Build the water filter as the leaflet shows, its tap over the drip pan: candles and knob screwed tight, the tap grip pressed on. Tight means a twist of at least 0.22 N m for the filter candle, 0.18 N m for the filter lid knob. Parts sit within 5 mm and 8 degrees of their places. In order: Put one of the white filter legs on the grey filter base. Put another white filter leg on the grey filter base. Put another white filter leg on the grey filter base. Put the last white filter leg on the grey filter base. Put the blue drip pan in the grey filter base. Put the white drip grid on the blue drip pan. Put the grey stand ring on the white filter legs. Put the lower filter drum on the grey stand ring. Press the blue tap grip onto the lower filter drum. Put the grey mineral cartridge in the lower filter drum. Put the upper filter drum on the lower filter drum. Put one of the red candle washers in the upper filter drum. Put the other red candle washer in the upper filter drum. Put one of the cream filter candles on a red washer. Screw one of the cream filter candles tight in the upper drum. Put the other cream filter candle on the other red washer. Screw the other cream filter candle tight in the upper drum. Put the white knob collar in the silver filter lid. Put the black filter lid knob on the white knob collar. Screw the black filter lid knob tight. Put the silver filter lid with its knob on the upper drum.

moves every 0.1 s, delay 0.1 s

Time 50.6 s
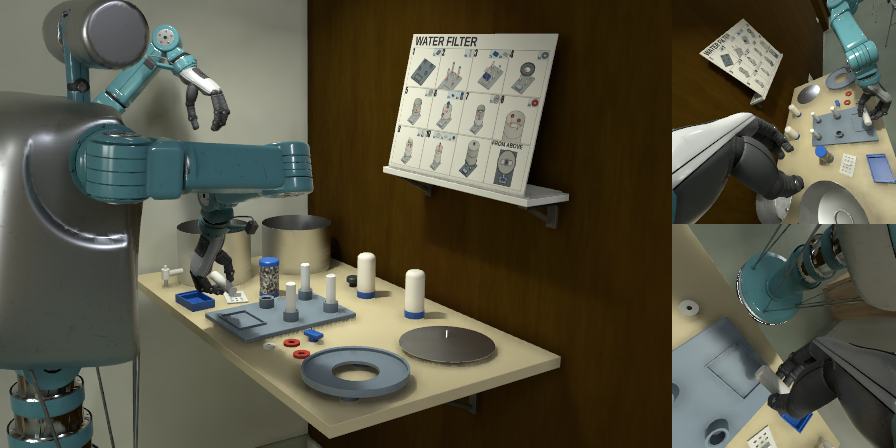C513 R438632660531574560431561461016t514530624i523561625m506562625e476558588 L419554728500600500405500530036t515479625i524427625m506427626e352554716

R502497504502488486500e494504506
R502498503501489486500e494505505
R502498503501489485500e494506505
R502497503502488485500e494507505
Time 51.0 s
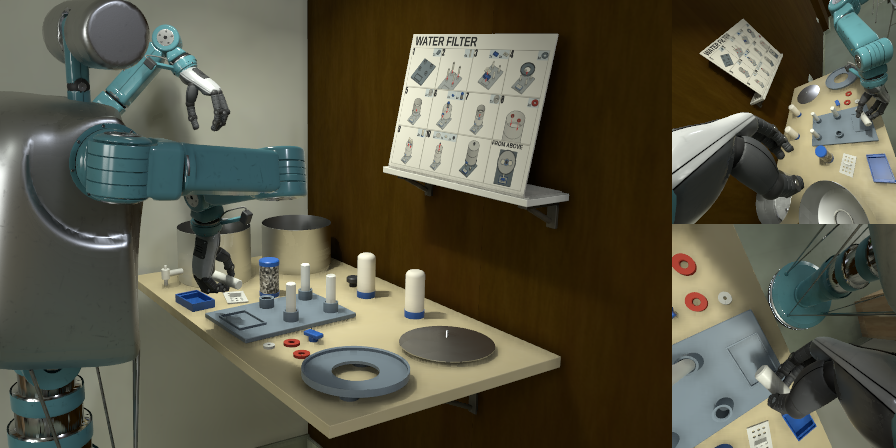C513 R439630662535565567453574452016t514530624i523561625m506562625e474560590 L419554729500600500405500530036t515479625i524427625m506427626e352554716

R503497504502488486500e495507503
R503498504501488486500e495507503
R502498503501488485500e495508503
R502498503502489485500e496508502
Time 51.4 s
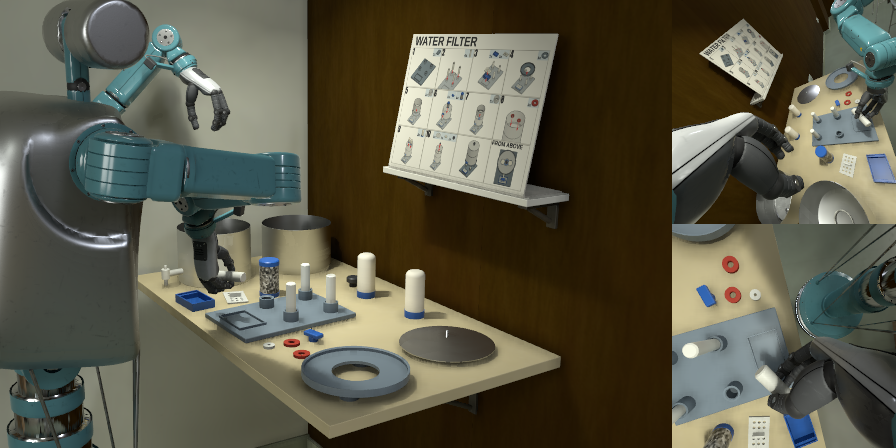C513 R440629664535556575479583448016t514530624i523561625m506562625e472563592 L419554728500600500405500530036t515479625i524427625m506427626e352554716

R503498503502489486500e496508501
R503498503501488486500e497508501
R503498503501488486500e497508500
R503498503502489485500e497508500
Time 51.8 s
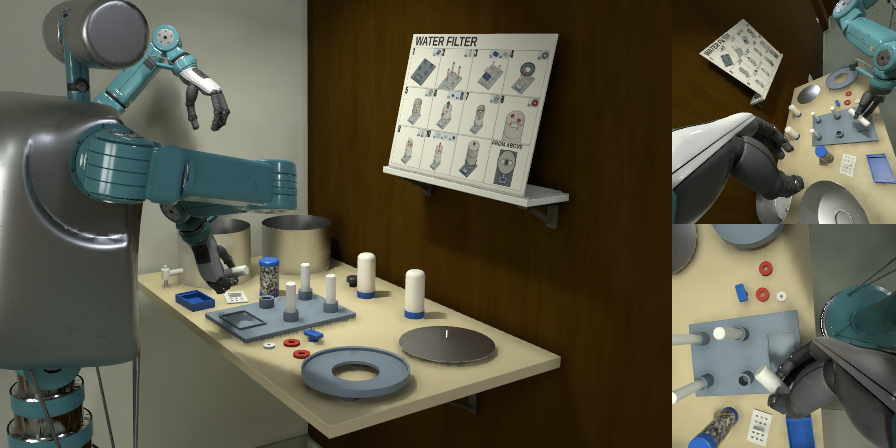C513 R441628665532547582507586449016t514530624i523561625m506562625e470566593 L419554728500600500405500530036t515479625i524427625m506427626e352554716

R503497503502489485500e498508499
R503498503501488486500e499509498
R504498504501488486500e500508497
R504498504502488485500e500508497
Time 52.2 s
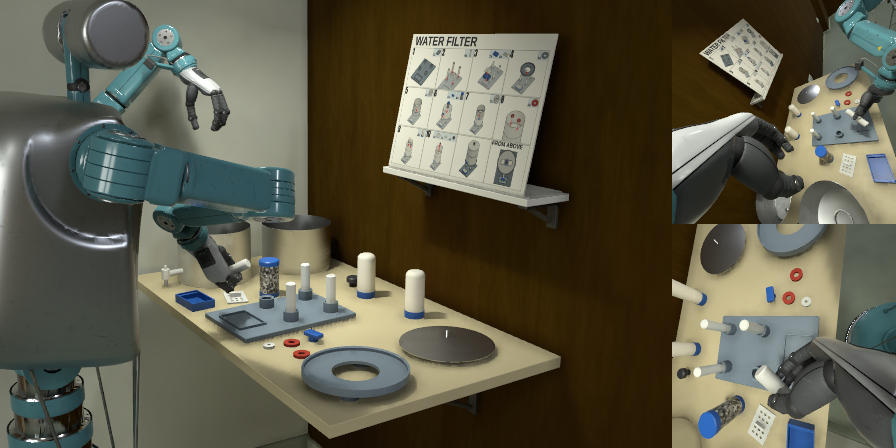C513 R442626667526539588533582454016t514530624i523561625m506562625e469570592 L419554729500600499405500530036t515479625i524427625m506427626e352554716

R503498503502488485500e500508496
R504497503502489486500e501508495
R504497504502489486500e502507495
R503498504501488486500e503507494
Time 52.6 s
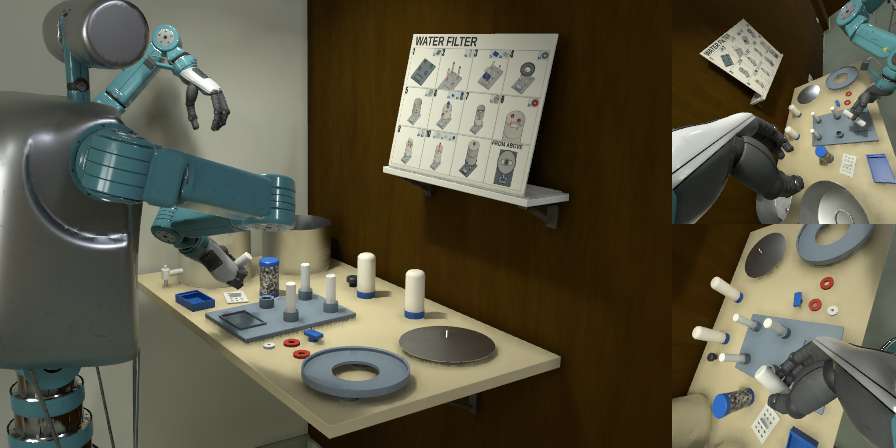C513 R444625669518532593557574464016t514530624i523561625m506562625e469573591 L419554728500600500405500530036t515479625i524427625m506427626e352554716

R503497504501488486500e503507493
R504497503502488485500e504506492
R504498503502488485500t501513496i500493498e505506492
R504498504502488486500e505506492
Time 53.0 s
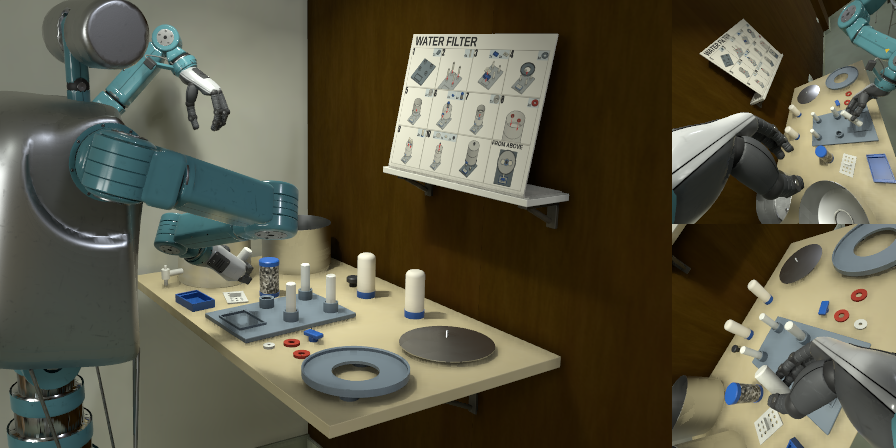C513 R445624670507527596577559478016t514530624i523561625m506562625e471576588 L419554728500600500405500530036t515479625i524427625m506427626e352554716

R504497504501489486500e505505491
R504496504501489486500e506504491
R504496504502488486500e506498494
R505497504502488486500e507493496
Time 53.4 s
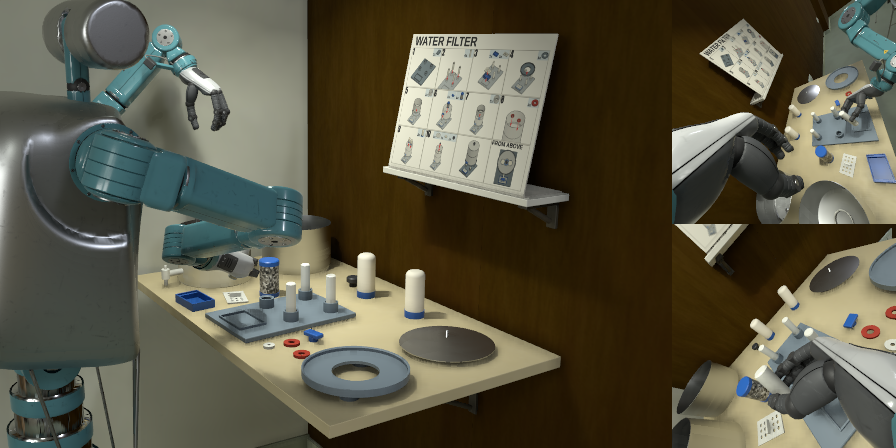C513 R446622672496525597591542493016t514530624i524561625m506562625e473578585 L419554728500600500405500530036t515479625i524427625m506427626e352554716

R505497504502488485500e506494495
R505499504502489485500e505496496
R508502507503491485500e502498500
R511506510505495485500e497504502
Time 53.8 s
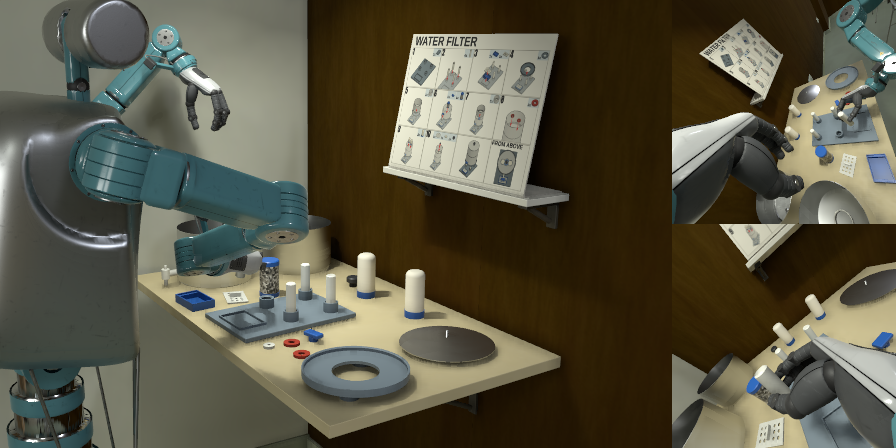C513 R448621674485524596597521510016t514530624i524561625m506562625e475576583 L419554728500600500405500530036t515479625i524427625m506427626e352554716

R516514513507502487500e487523500
R518520514509508491500e478538498
R516521511508511496500e474540498
R512518508507511499500e474533499
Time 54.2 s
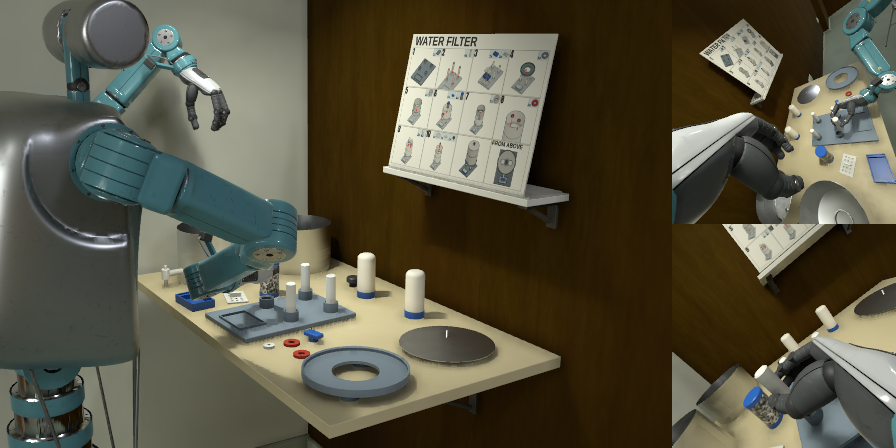C513 R454627680493516598600503507016t514530624i524561625m506562625e470584583 L419554728500600500405500530036t515479625i524427625m506427626e352554716

R509513506505509500500e478524500
R506509504503507500500t503513497e484516501
hold
R501501500501501501500
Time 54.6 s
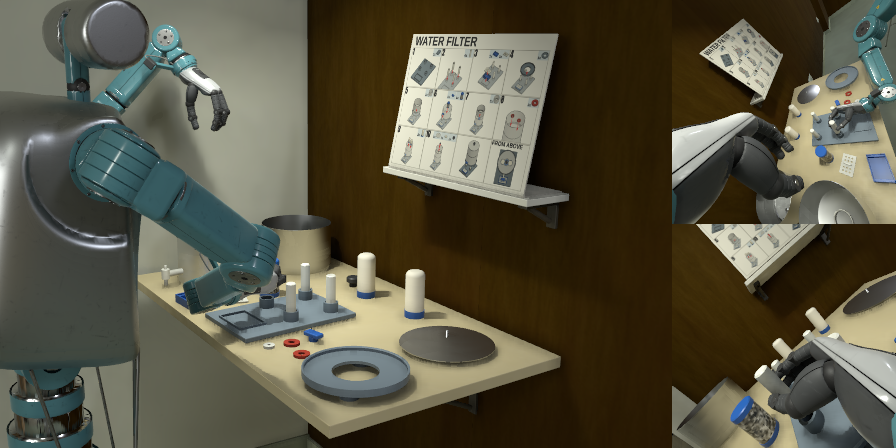C513 R458632682504510599600502496016t514530624i525561625m506562625e461595583 L419554729500600500405500530036t515479625i524427625m506427626e352554716

hold
hold
hold
R500507499497500501500e498505496
R501513498495500501500e496510493
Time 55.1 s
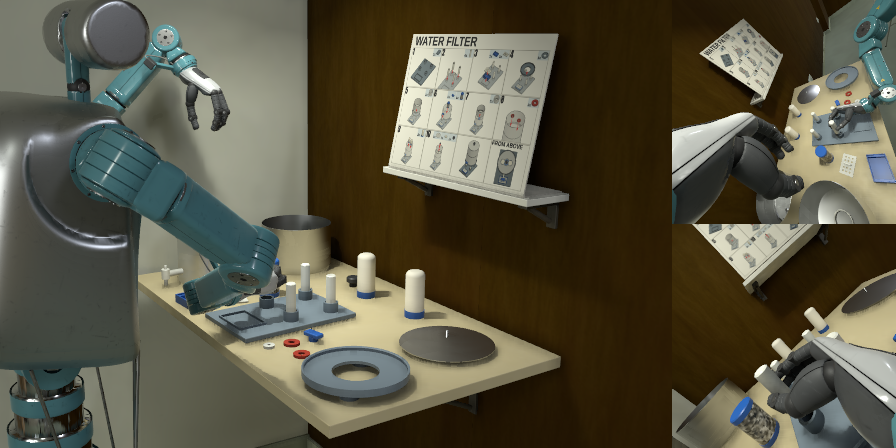C513 R459632682504509600600503496016t515530624i525561626m506562625e461595583 L419554729500600500405500530036t515479625i524427625m506427626e352554716

R501514499497500501500e493511493
R500514500e491511496
R499514500e490510497
R499512499e491508498
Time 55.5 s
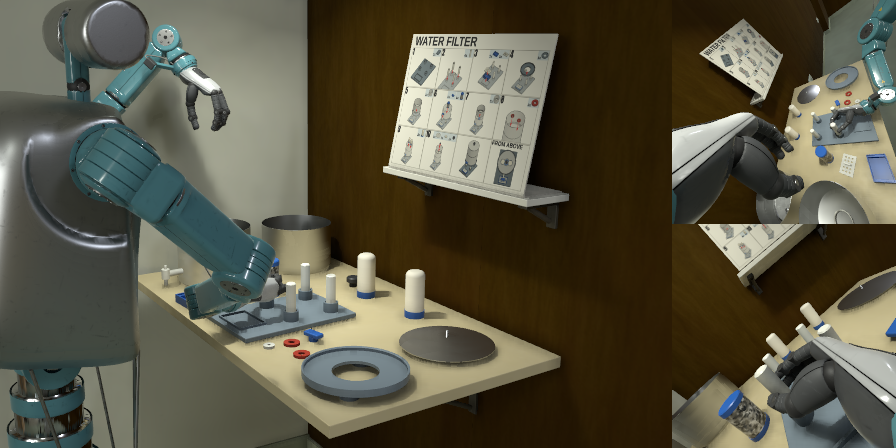C513 R459638682504513599600504495016t515530624i525561626m506562625e458600580 L419554728500600500405500530036t515479625i524427625m506427626e352554716

R500506500e495504499
hold
hold
hold
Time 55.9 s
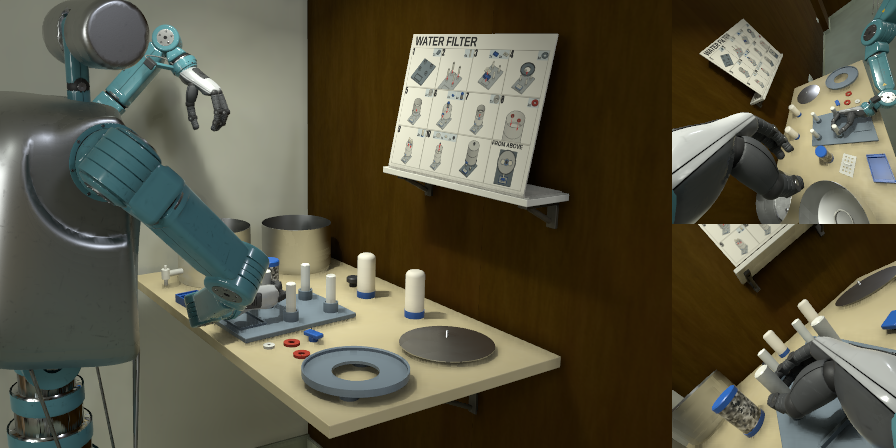C513 R459641682504513599600504495016t515530624i525561626m506562625e456602580 L419554728500600500405500530036t515479625i524427625m506427626e352554716

Rt501510497i499495498m500496498
Rt500503499i499498499m500499499e498504497
Rt500499500i500501500m500501500
R500501499t500499500i500501500m500501500e497505496
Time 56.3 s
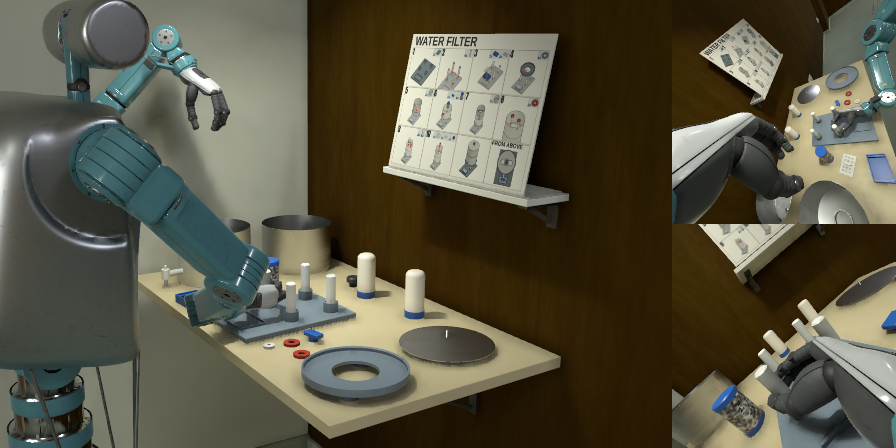C513 R459641682504513599600504495017t515530624i525561625m506563625e456602579 L419554729500600500405500530036t515479625i524427625m506427626e352554716

Rt500498500i500502500m500502500e497505496
Rt501498500i500503500m500502500
Rt501495500i500507500m500505500e498504497
R500498500t501493500i500509500m500507500e498506495
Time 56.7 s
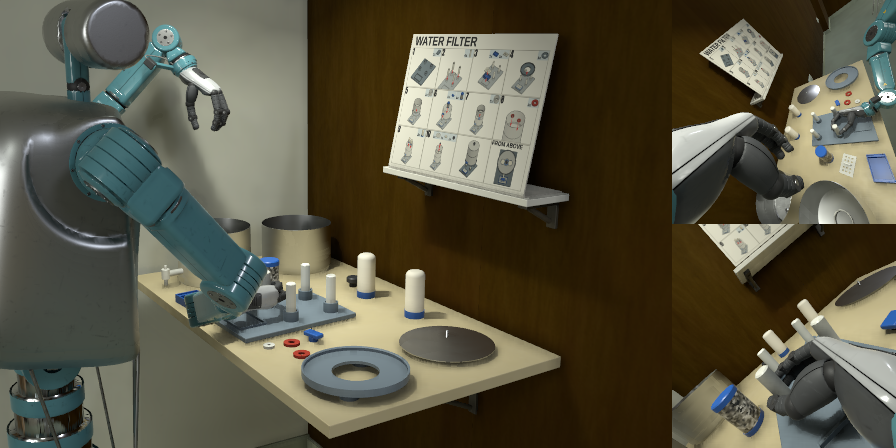C513 R459641682504513599600504495022t514527624i524564625m506565625e455604578 L419554728500600500405500530036t515479625i524427625m506427626e352554716

R500486500t500495500e501506490
R501472500
R502463496e521489493
R506460491i499500500e531479496
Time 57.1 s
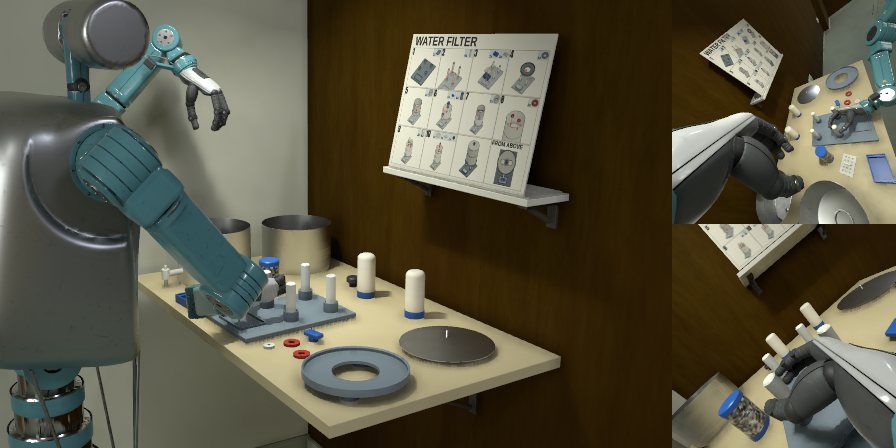C513 R459636682504514599600505495035t515522624i524572625m506572625e456605574 L419554728500600499405500530036t515479625i524427625m506427626e352554716

R513463480e540471492
R520469468e543470481
R525477459e539475469
R528484456e536473466
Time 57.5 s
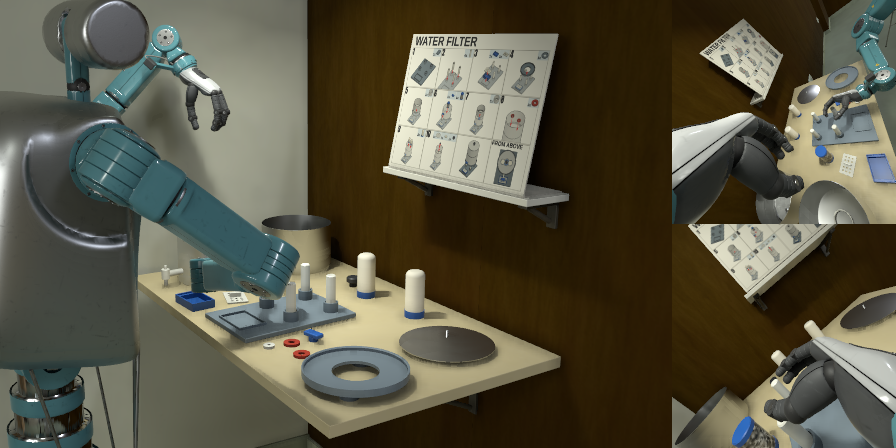C513 R464620674504514599600504495036t515521624i524572625m506572625e471595570 L419554729500600499405500530036t515479625i524427625m506427626e352554716

R530493454e533468468
R530498454e527473464
R529500456e519482460
R526501460
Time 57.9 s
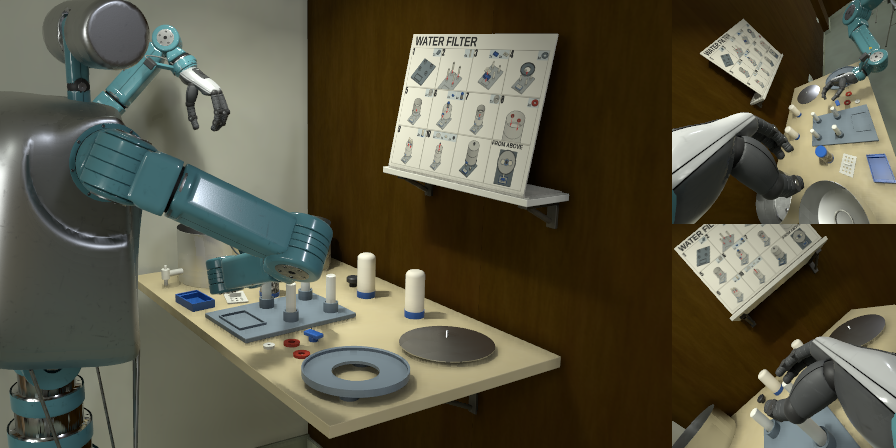C513 R476616654504514599600504495036t515521624i523572625m506572625e485583555 L419554729500600499405500530036t515479625i524427625m506427626e352554716

R520500469
R514501477
R508500488
hold
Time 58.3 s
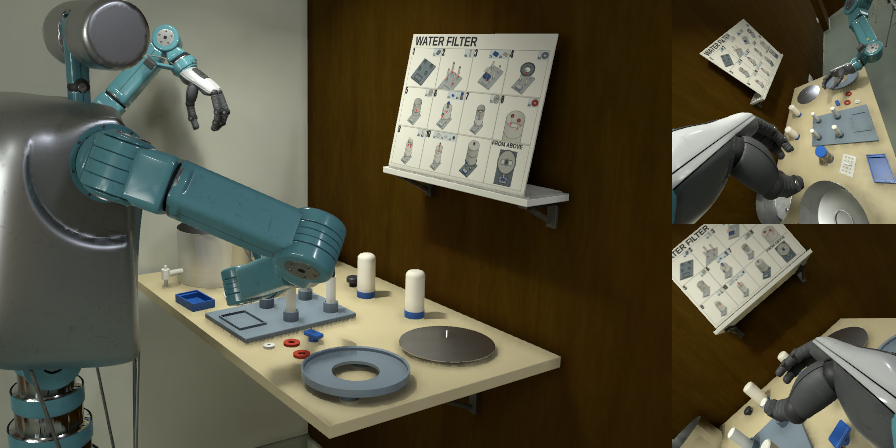C513 R485616641504513599600504496036t515521624i523572625m506572625e489579541 L419554728500600499405500530036t515479625i524427625m506427626e352554716

hold
hold
B500496500
B500483500
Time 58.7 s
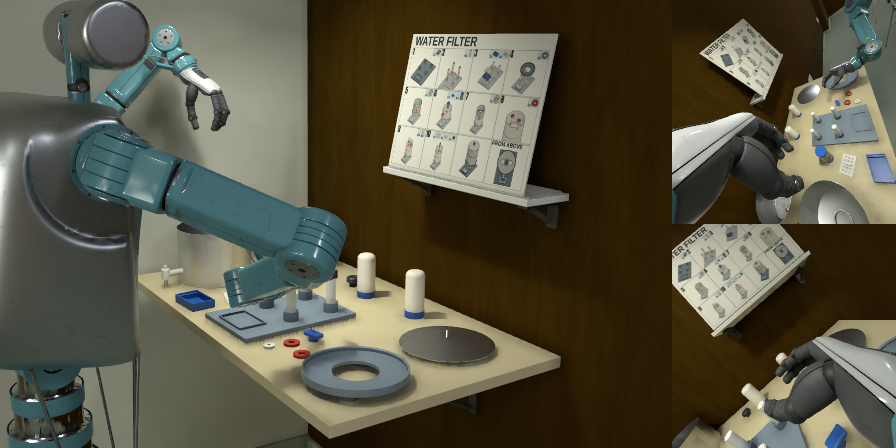C513 R485616640504513599600504495036t515521624i523572625m506572625e489579540 L419554729500600499405500530036t515479625i524427625m506427626e352554716

B500467501
B499456501
B499455501
B499462501
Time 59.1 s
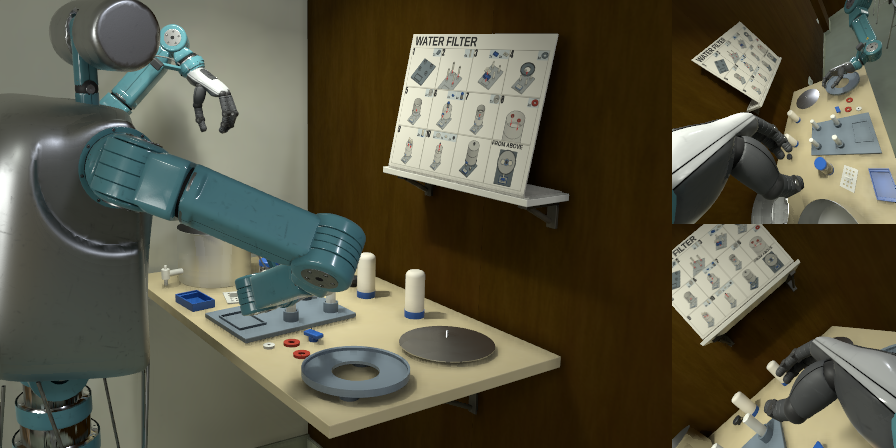C513 R493616627504513599600504495036t515521624i523572625m506572625e496579529 L427553716500600500405500530036t515479625i524427625m506427626e359554705

B500476501
hold
hold
hold
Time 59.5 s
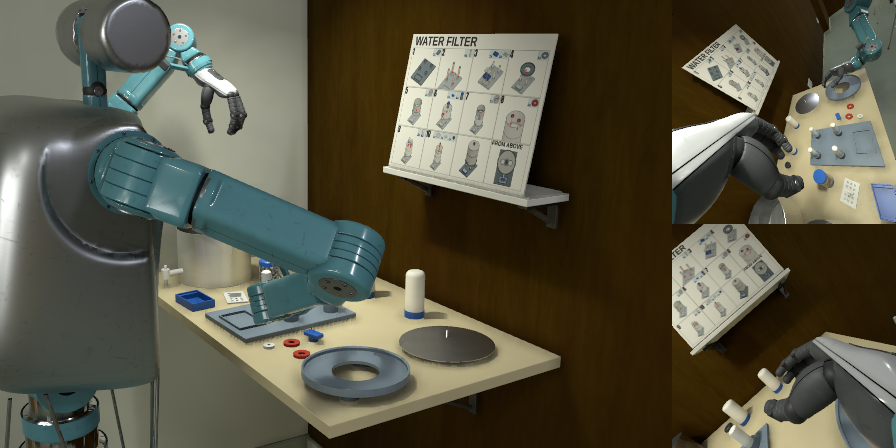C513 R498616620504513599600504496036t515521624i523572625m506572625e502579520 L431553708499600500405500530036t515479625i524427625m506427626e365554695

hold
hold
hold
hold
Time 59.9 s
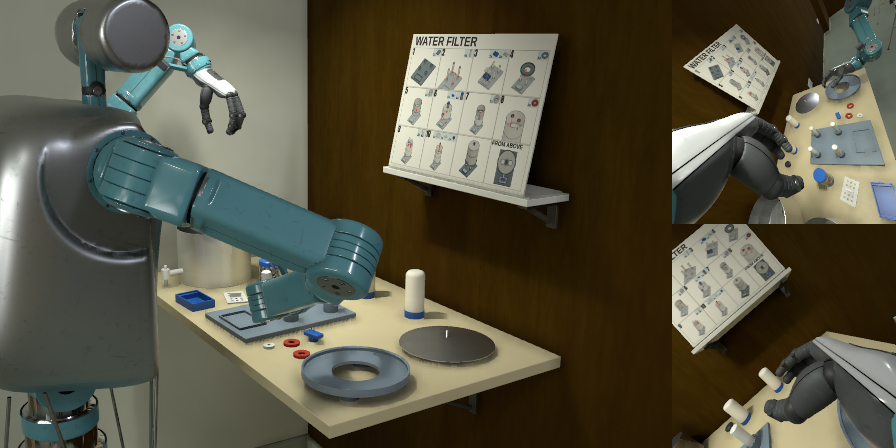C513 R498616620504513599600504496036t515521624i523572625m506572625e502579520 L431554709500600500405500530036t515479625i524427625m506427626e364554696

L498515497501495500500t500504500i500496500m501497500
L495531494503490500500t500509500i500491500m501491500
L491544493504487501500t500514500i500486500m500486500
L490550492504485501500t500517500i500484500m500484500
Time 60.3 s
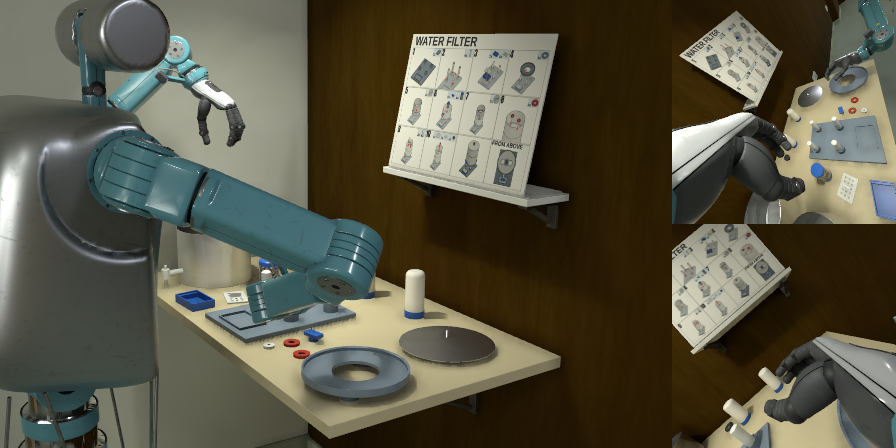C513 R498616620504513599600504496036t515521624i523572625m506572625e502579520 L429562708499600502402499520047t515484625i524422625m507422626e358557695

L491553491504484500500
L490553491504483500500
L490553491504483500500
L491554491504484500500
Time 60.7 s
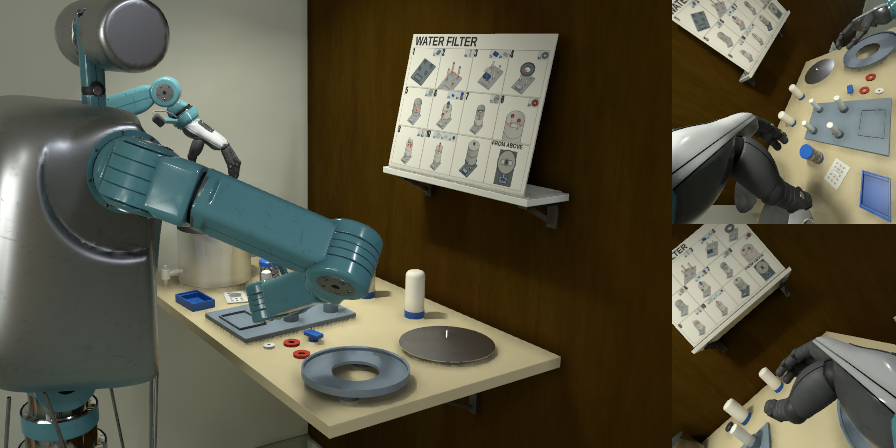C513 R498616620504513599600504496036t515521624i523572625m506572625e502579520 L425585704496600508400497496075t515499625i524408625m507408626e336554690

L491554491505484500500
L490554492505483501500
L490554492504483501500
L491554491504484500500
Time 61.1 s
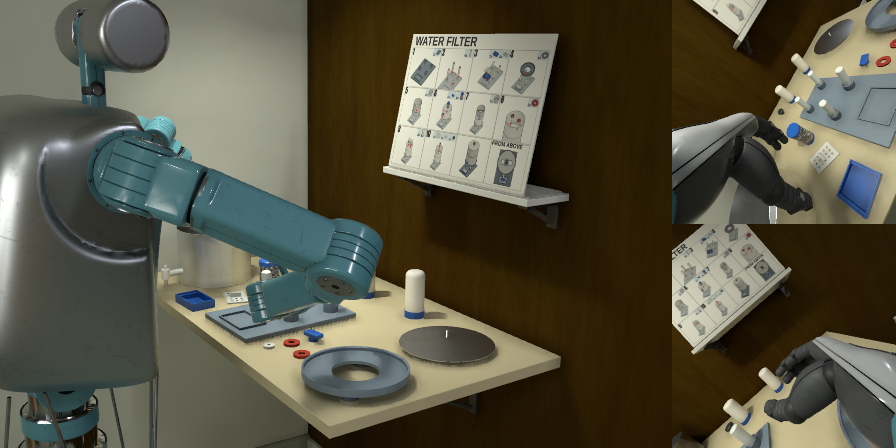C513 R498616620504513599600504496036t515521624i523572625m506572625e502579520 L421608700492599514404496472076t515499625i524408625m507408626e330546686

L491553491505484500500
L491551492505484500500
L493545493504486500500
L494537495504488500500
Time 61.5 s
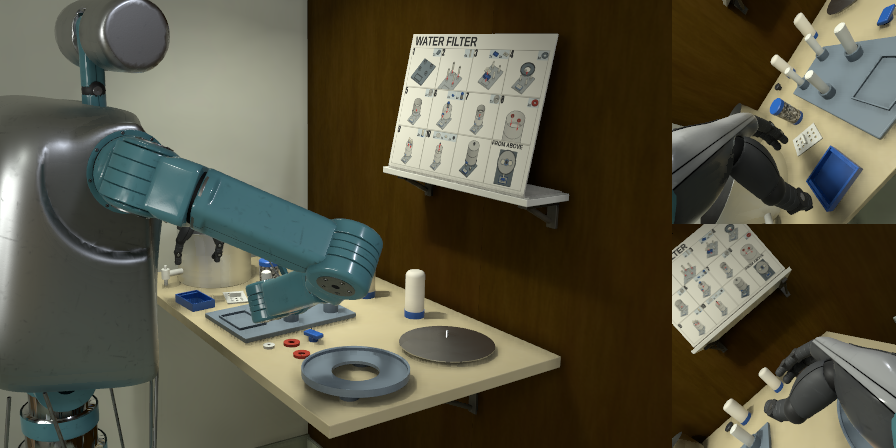C513 R498616620504513599600504496036t515521624i523572625m506572625e502579520 L417631697488598517413498450076t515499625i524408625m507408626e332557688

L496527496503491501500e507523499
L497518497502494501500e505515499
L499509499
hold
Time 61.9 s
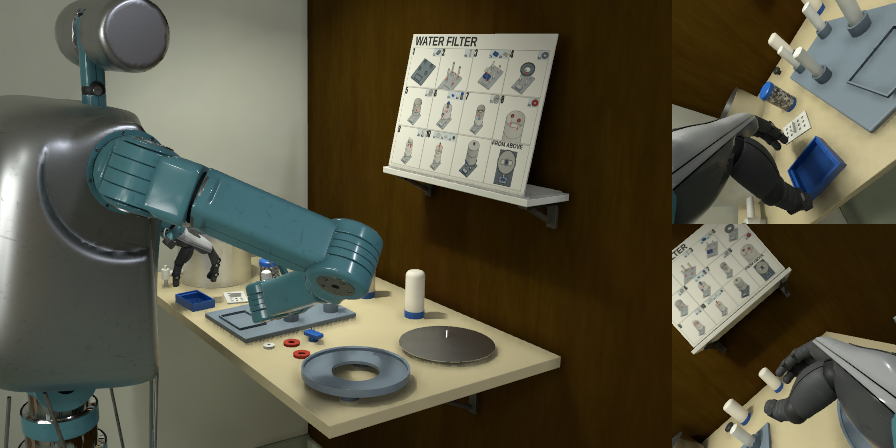C513 R498616620504513599600504496036t515521624i523572625m506572625e502579520 L415641695485597519420500440076t515499625i524408625m507408626e335567687

hold
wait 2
L499511499t500496500i500505500m500505500
L499522498500499499500
L499524498t500496500i500505500
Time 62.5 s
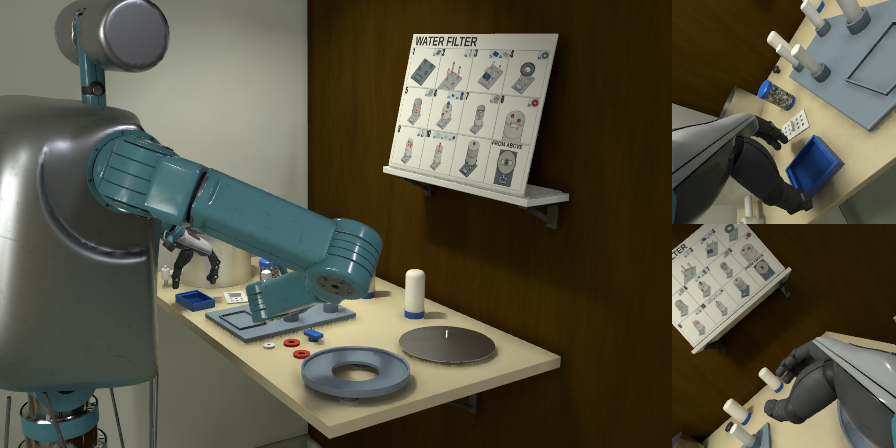C513 R498616620504513599600504496036t515521624i523572625m506572625e502579520 L415643695485597519420500440075t515499625i524409625m507409626e335569687

L500518500t500496500i500505500m500505500
L500511500t500496500i500505500m500505500
Lt500496500i500505500m500505500
Lt500496500i500505500m500506500
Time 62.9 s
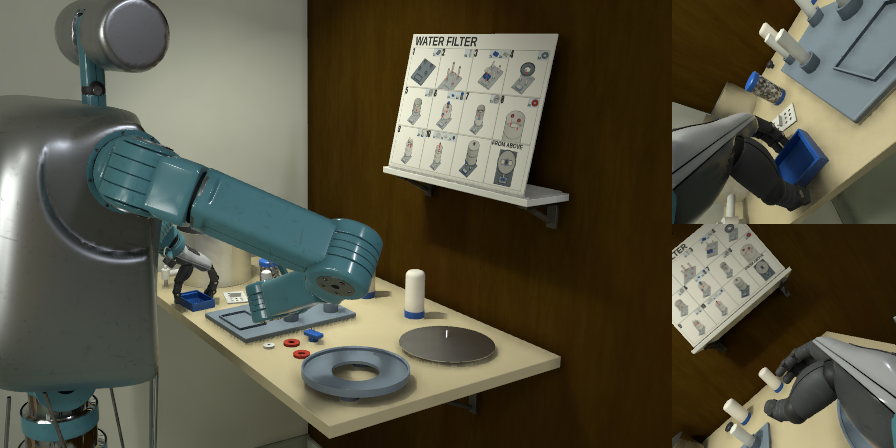C513 R498616620504513599600504496036t515521624i523572625m506572625e502579520 L415651695486597519420500439063t515493625i524416625m506416626e336574685

Lt500496500i500505500m500506500
Lt500496500i500505500m500506500
Lt500501500i500501500m500500499
Lt500496500i500501500m500502499
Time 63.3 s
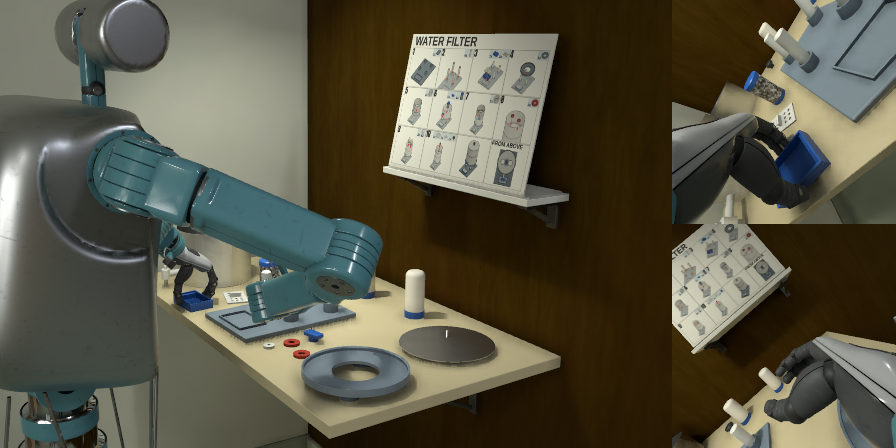C513 R498616620504513599600504496036t515521624i523572625m506572625e502579520 L415651695486597519420500439055t515491625i524421626m506421626e336574685

Lt500491500i499503500m500504499
Lt501488499i499504499m500506499
Li499505499
Lt501489499i500506499m500507499
Lt500489499
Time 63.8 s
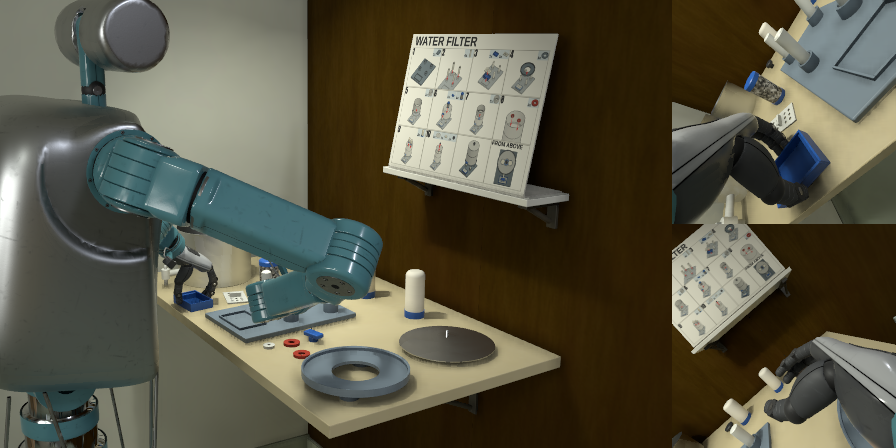C513 R498616620504513599600504496036t515521624i523572625m506572625e502579520 L415651695486597519420500439054t515490624i523421625m507421625e336574685

L500498499
L502488498
L505478495
L513477485
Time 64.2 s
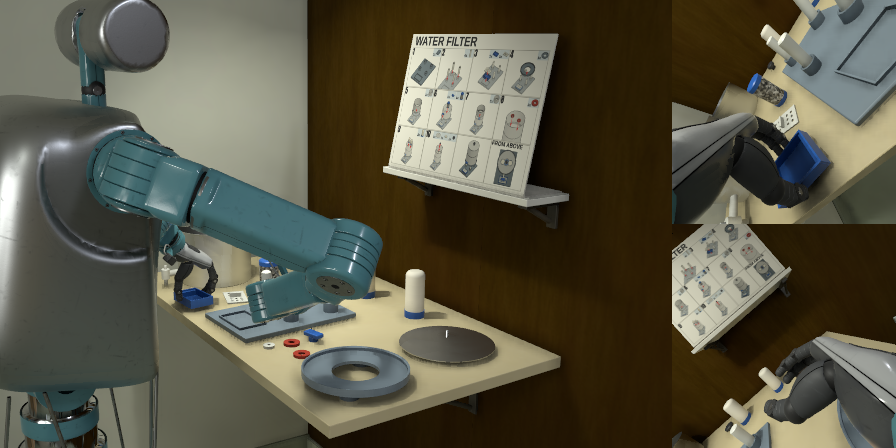C513 R498616620504513599600504496036t515521624i523572625m506572625e502579520 L415648694486597519420501439053t515490624i524422625m507422626e336574685

L522482475500501500500
L529490468
L531497465500501501500
L532500463
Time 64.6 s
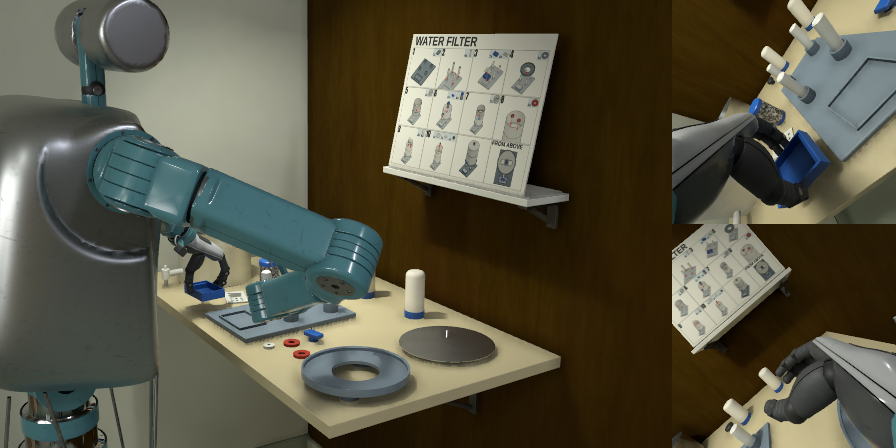C513 R498616620504513599600504496036t515521624i523572625m506572625e502579520 L425641683486597519420500440053t515490624i524422625m507422626e342581685

L532500463500501500500e539535488
L531500465500502500500
L529500468
L525500471500501500500
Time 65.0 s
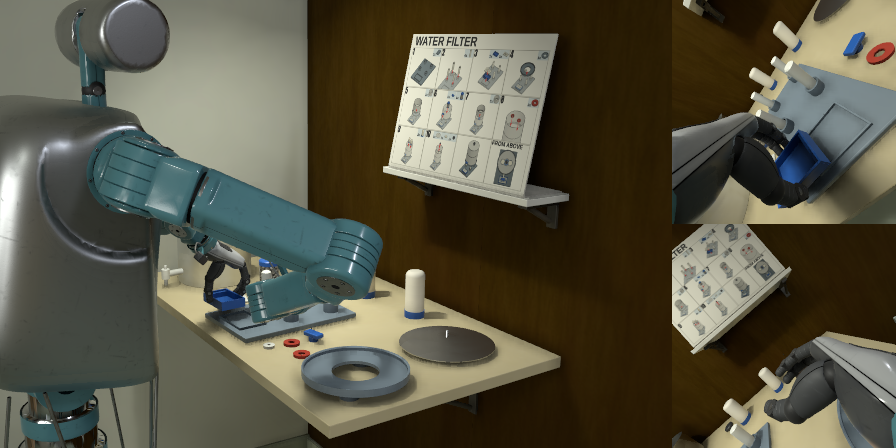C513 R498616620504513599600504496036t515521624i523572625m506572625e502579520 L439641668486597520419500442053t515490624i524422625m507422626e358596680

L520500476
L515499483
L510500489500501500500
L505500494
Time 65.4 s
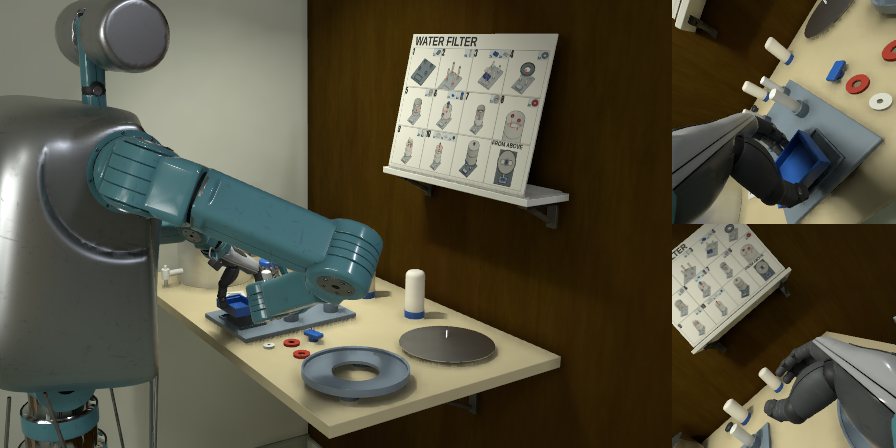C513 R498616620504513599600504496036t515521624i523572625m506572625e502579520 L446641659486597520418500442053t515490624i524422625m507422626e370604673

hold
hold
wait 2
L501503502500500497500
L502505503501500494500
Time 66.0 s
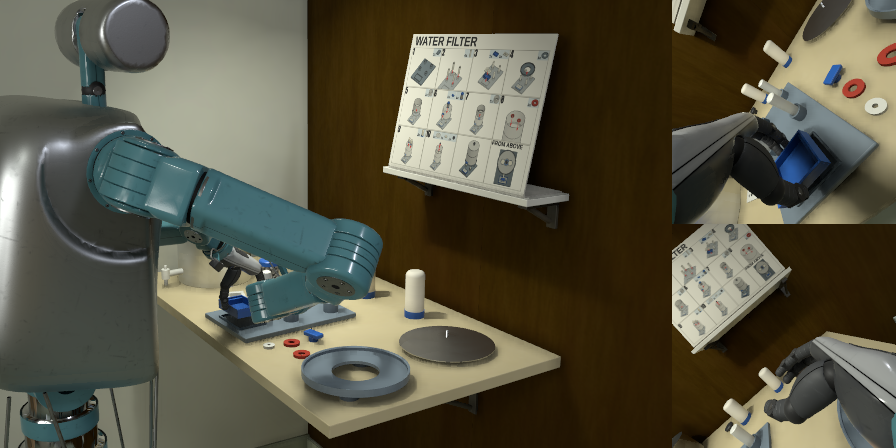C513 R498616620504513599600504496036t515521624i523572625m506572625e502579520 L447641658486597520418500443053t515490624i524422625m507422626e372604673

L502506502501499493500
L501505501500499493500
L501506501500500496500
L500507501
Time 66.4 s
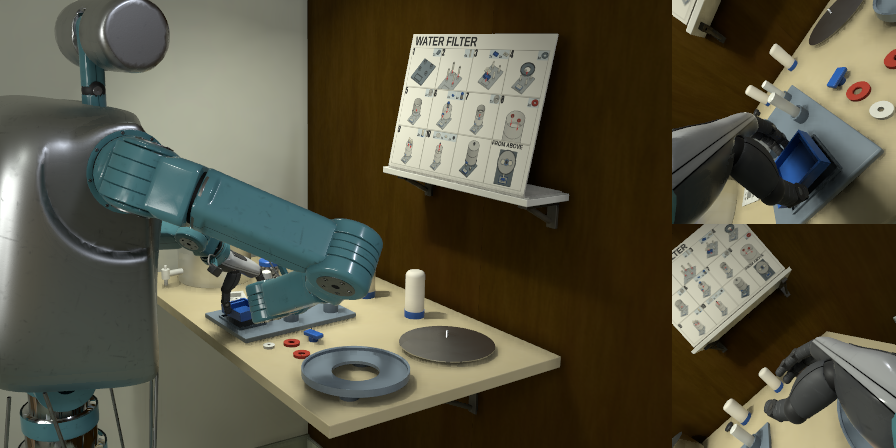C513 R498616620504513599600504496036t515521624i523572625m506572625e502579520 L448644659495598521419508442053t515490624i524422625m507422626e368605672

L498506501
L497503501500500501500
L499503500500500504500
L501504500500500507500e513499500
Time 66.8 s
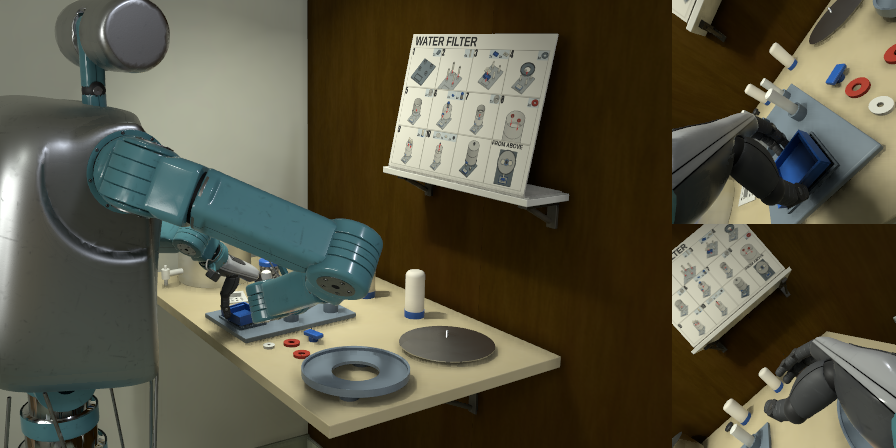C513 R498616620504513599600504496036t515521624i523572625m506572625e502579520 L448646659496598521419508442053t515490624i524422625m507422626e366605672

L503504500500500507500
L503503500500500505500
L502502500500500503500
hold
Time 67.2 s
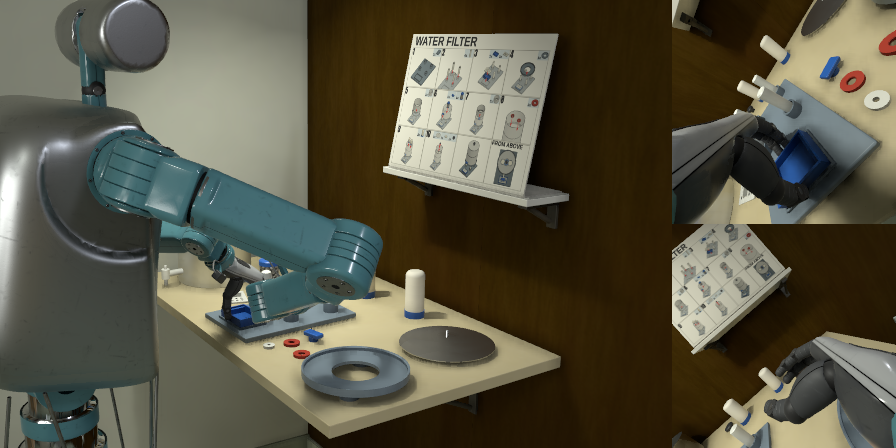C513 R498616620504513599600504496036t515521624i523572625m506572625e502579520 L448647659487597521418501442053t515490624i524422625m507422626e371605672

hold
Lt500491500i500504500m499504499
Lt500497500i500501500m500501500
Lt500501500i500499500m500499500
Lt500501500i500499500m500499500
Lt500502500i500498500m500498500
Lt500502500i500497500m500497500
Lt500505500i500493500m500493500
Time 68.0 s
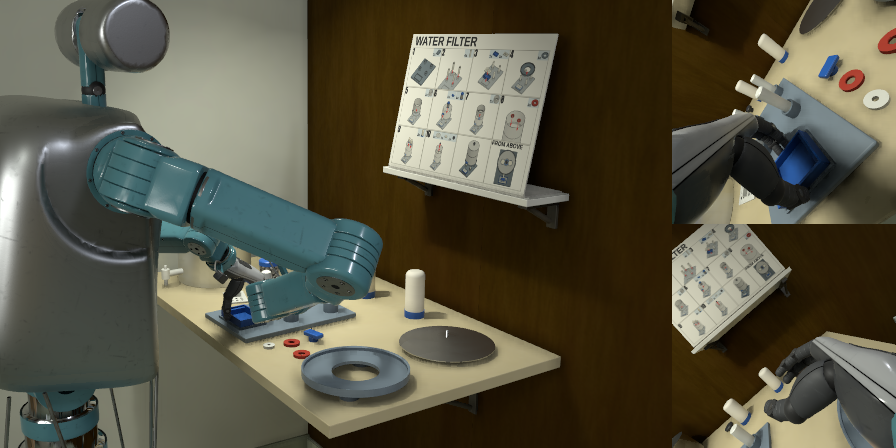C513 R498616620504513599600504496036t515521624i523572625m506572625e502579520 L449648659486597521418500442058t515493624i524420625m507420626e371605672

L500498500t500506500i500491500m500490500
L500489500t500503500
L500480500
L500478500
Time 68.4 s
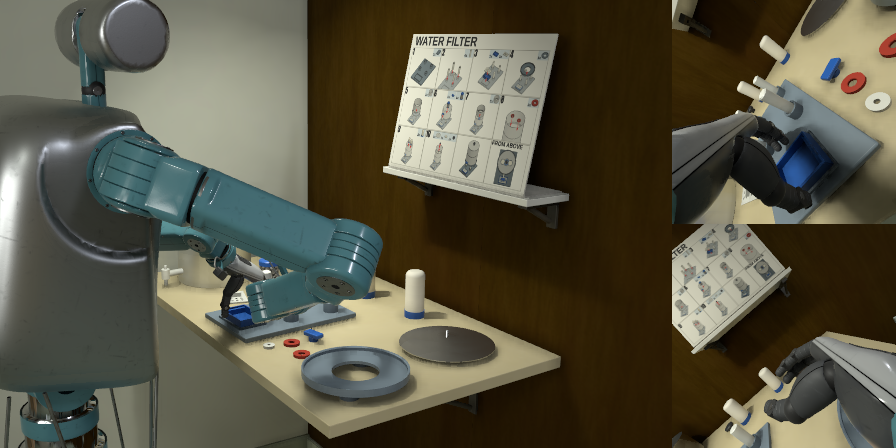C513 R498616620504513599600504496036t515521624i523572625m506572625e502579520 L449645659486597521418500442072t515497624i524411625m507410626e372605672

L500481500
L500489500
hold
hold
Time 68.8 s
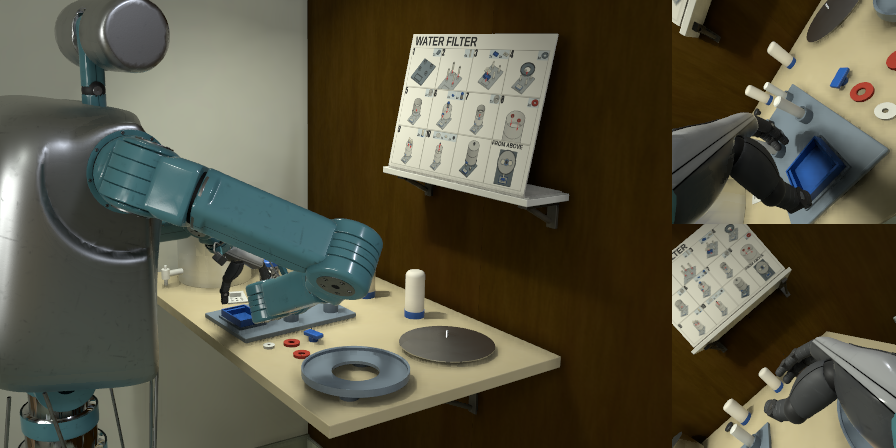C513 R498616620504513599600504496036t515521624i523572625m506572625e502579520 L448638659486597521418500442072t515497624i524410625m507409626e373603673

hold
L496498506500495499500t500494500i500506500m500505500
L491495512499490499500t500489500i500512500m500511500
L486493517498487498500t500488500i500512500m500512500
L483492519498484497500t500489500i500512500m500512500
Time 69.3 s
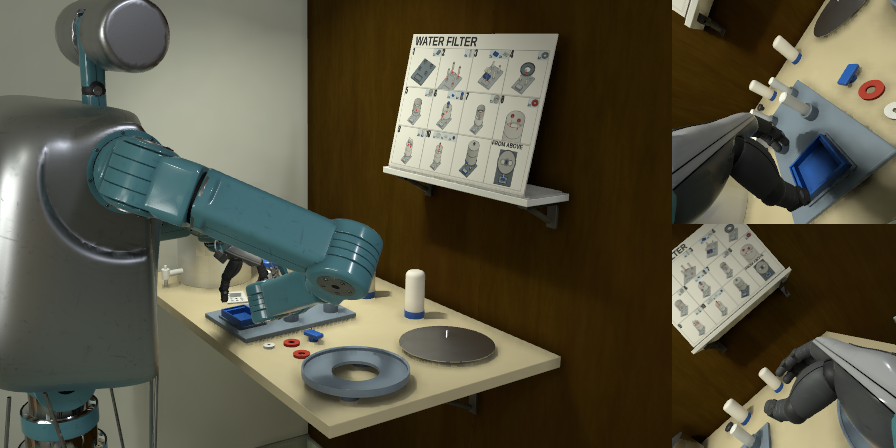C513 R498616620504513599600504496036t515521624i523572625m506572625e502579520 L447637662485597519423501437062t515492624i524416625m507414626e372603674

L483493522498483497500t500490500i500512500m500513500e488495506
L484493522498483498500t500491500i500510500m500512500e489494506
L486495523498482498500t500491500i500505500m500506499
L488496523498482497500t500500499
